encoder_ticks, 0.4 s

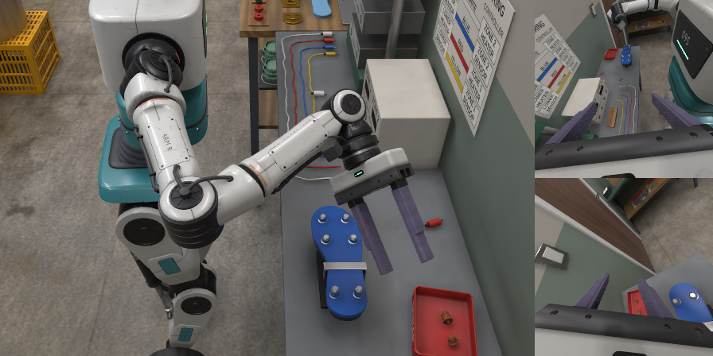R joints 59 78 -52 117 -148 108 155, 448 -576 236, 29 -76 -58, -61 32 -73, 68. L joints 51 64 -2 128 -56 92 -18, 318 175 362, 18 -73 -66, -98 -14 -12, 128. Torso joints 392. Base. Camera 185 -1132 956, 6 73 -69, 100 -8 0
2722,2938,1453,3384,366,3281,3806,68,2626,2781,2029,3508,1412,3091,1843,128,392,0,0,2048

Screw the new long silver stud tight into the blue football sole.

2719,2941,1452,3383,367,3277,3807,68,2626,2781,2029,3508,1412,3091,1843,128,392,0,0,2048
